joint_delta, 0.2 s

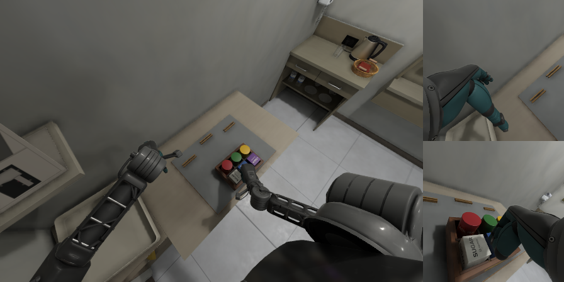R joints -48 19 -10 122 -52 -53 92, 272 -329 126, 26 -13 -96, 70 -65 27, 0, tips 21 44 80, 17 48 125, 6 43 74, -10 40 66. L joints 62 18 -77 102 30 -85 68, 517 -51 357, 0 0 -100, -98 18 0, 96, tips 15 12 123, 21 -106 124, 4 -106 125, -13 -107 122. Torso joints 561. Base. Camera 207 -45 927, 34 -33 -88, -69 -72 0

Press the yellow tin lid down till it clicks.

R481465455509430482521500t500500500i500501500m500500500r500500500 B500500500
